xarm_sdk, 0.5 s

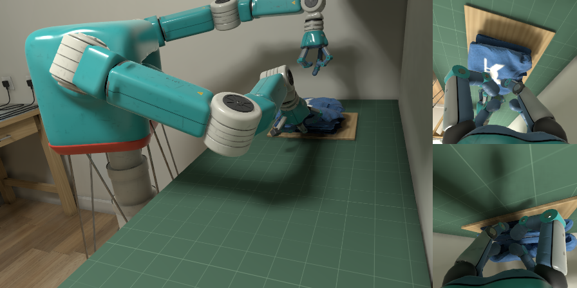R 546 -18 37, 42 42 -80, -1 89 46, 5, tips 0 0 123, 20 0 91, 0 19 91, -19 0 91. L 623 140 170, -5 -18 -98, 82 55 -14, 5, tips 0 -1 123, 19 0 91, 0 -19 91, -19 0 91. Base. Camera 305 -949 393, -2 93 -37, 99 -2 -11
right.set_servo_cartesian([546.5, -17.6, 36.8, 150.1, 22.1, 168.1])
right.set_gripper_position(35)
right.move_thumb(0.0, 0.4, 123.1)
right.move_index(19.7, 0.0, 90.8)
right.move_middle(0.0, 19.0, 90.6)
right.move_ring(-19.5, 0.0, 91.2)
left.set_servo_cartesian([623.3, 140.4, 170.2, -171.8, 7.3, 125.0])
left.set_gripper_position(34)
left.move_thumb(0.0, -0.5, 122.9)
left.move_index(19.5, 0.0, 90.7)
left.move_middle(0.0, -19.0, 90.9)
left.move_ring(-19.2, 0.0, 91.3)
base.move(0.0, 0.0, 0.0)

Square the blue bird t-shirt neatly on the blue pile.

right.set_servo_cartesian([552.2, -5.1, 36.5, 150.1, 22.1, 168.1])
right.set_gripper_position(36)
right.move_index(19.8, 0.0, 90.7)
right.move_middle(0.0, 19.1, 90.5)
right.move_ring(-19.0, 0.0, 91.7)
left.set_servo_cartesian([623.3, 140.4, 170.1, -171.8, 7.3, 125.0])
left.set_gripper_position(35)
left.move_thumb(0.0, 0.1, 122.4)
left.move_index(19.6, 0.0, 90.7)
left.move_middle(0.0, -19.2, 90.8)
left.move_ring(-19.3, 0.0, 91.3)
